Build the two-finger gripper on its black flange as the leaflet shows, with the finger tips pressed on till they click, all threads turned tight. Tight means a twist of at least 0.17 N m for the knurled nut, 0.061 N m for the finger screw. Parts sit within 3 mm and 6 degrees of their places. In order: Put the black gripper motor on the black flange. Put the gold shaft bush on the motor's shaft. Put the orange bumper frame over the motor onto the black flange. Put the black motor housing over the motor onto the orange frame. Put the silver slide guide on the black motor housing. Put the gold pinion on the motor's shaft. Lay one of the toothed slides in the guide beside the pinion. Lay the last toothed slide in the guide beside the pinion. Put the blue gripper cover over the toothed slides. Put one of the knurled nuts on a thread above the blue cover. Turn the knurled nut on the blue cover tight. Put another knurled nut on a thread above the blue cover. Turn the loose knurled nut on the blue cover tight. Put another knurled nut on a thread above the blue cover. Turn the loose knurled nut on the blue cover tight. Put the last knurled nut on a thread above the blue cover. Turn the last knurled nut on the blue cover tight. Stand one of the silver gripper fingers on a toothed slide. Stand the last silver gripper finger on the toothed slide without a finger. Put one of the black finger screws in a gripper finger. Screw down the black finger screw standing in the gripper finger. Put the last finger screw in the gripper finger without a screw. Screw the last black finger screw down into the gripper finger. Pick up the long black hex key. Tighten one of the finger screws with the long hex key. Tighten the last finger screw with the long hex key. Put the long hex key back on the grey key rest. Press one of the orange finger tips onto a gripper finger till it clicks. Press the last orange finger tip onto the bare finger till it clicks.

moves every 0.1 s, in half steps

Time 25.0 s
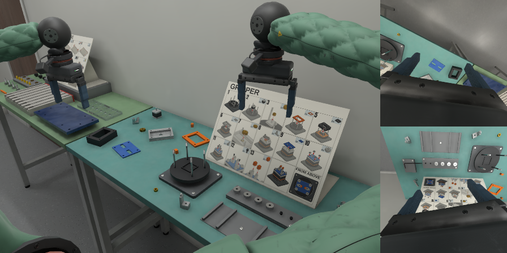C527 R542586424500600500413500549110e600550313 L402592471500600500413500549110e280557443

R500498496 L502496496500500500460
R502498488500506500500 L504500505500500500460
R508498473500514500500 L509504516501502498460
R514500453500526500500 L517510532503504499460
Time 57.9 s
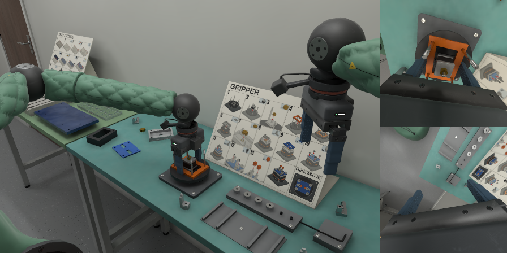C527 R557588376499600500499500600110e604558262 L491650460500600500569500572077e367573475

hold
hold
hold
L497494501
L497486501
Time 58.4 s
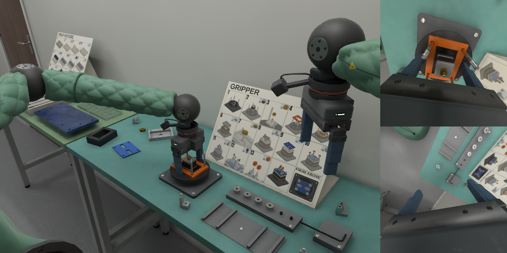C527 R557588376499600500499500600110e604558262 L491650460500600500569500572088e367573475

L498474499
L496460498
L496446498
L498432499e505468498
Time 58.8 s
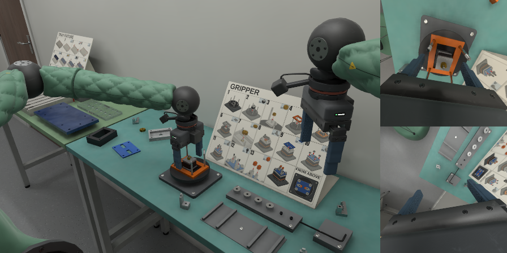C527 R557588376499600500499500600110e604558262 L491643460500600500569500572088e366570475

L496426500
L490426506500496500500
L478440515500490500510
L463452530500482500500
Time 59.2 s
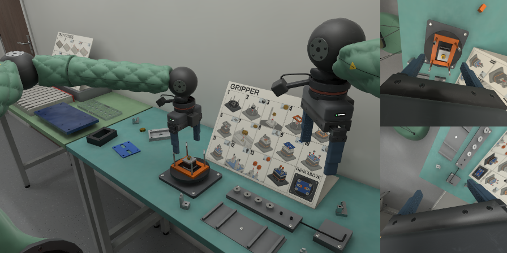C527 R557588376499600500499500600110e604558262 L490630461500600500568500573088e363562475

L447468542500472500500e455490498
L430488553500464500500e440498497
L417500564500456500500e428504494
L407510574500450500500e424514492
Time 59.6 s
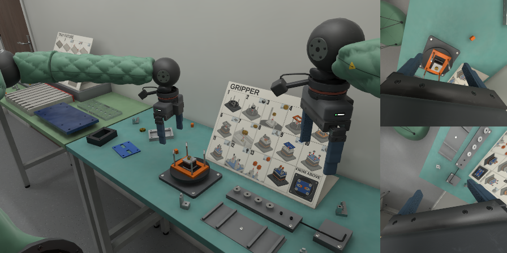C527 R557589376499600500499500600110e604558262 L475625473500600500545500589098e348561473

L405512578500450500500e423516490
L401516580500448500500e423518487
L405516578500448500500e428518485
L401516580500446500500e434516484
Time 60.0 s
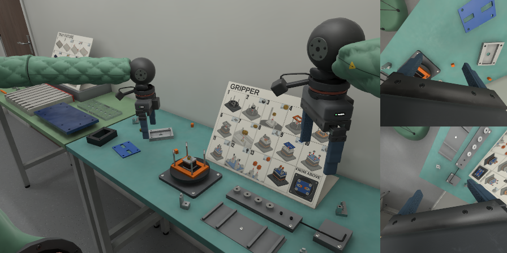C527 R557588376499600500499500600110e604558261 L455629490501600500508500600098e329563470

L401516580500446500500e441514483
L401514580500448500500e443516482
L400514582502448501500e446516482
L401516580502446501500e452518483
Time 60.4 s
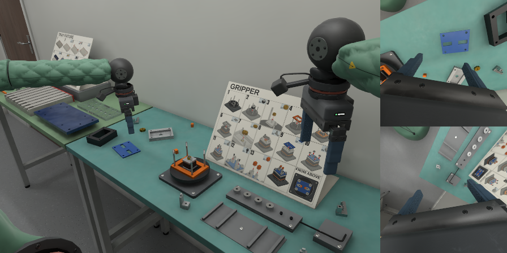C527 R557588376499600500499500600110e604558261 L434633507500600500469500595098e314566465

L401516580500446500500e457516483
L401516580500448500500e463514484
L403518577500448500500e473510487
L414518569502452501500
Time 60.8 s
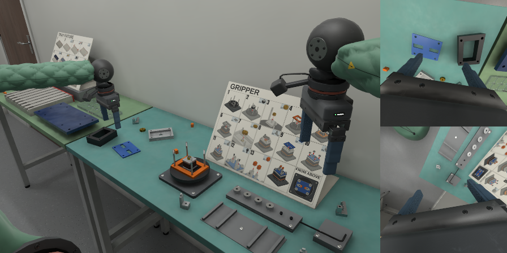C527 R556588376500600500499500600110e604558261 L412637525501600500434501575098e303568460

L426516560502460501500
L441516545500468500500
L457514533500476500500
L472512521502486501500
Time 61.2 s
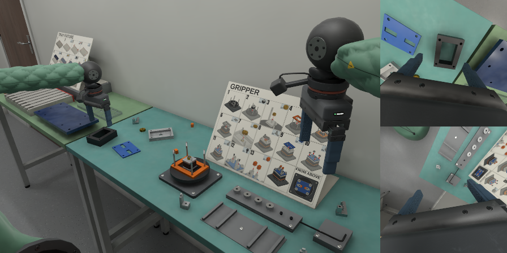C527 R556588376500600500499500600110e604558262 L399641536501600500417501556098e299571458

L488506509502494501500
L495502502
hold
hold
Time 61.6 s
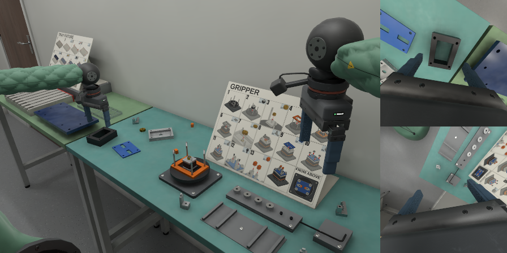C527 R556588376500600500499500600110e604558262 L397643537500600500415500553098e299572458

L501496498
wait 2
L502496496
hold
L502496496
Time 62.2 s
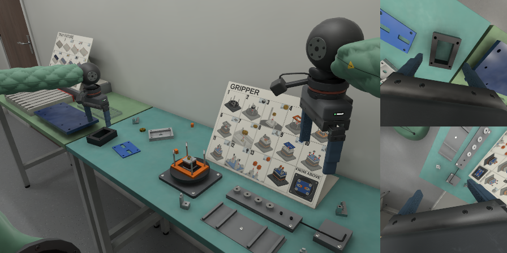C527 R556588376500600500499500600110e604558262 L398643537500600500416500554098e299572458

hold
hold
hold
L499520497
L499542497e518510510
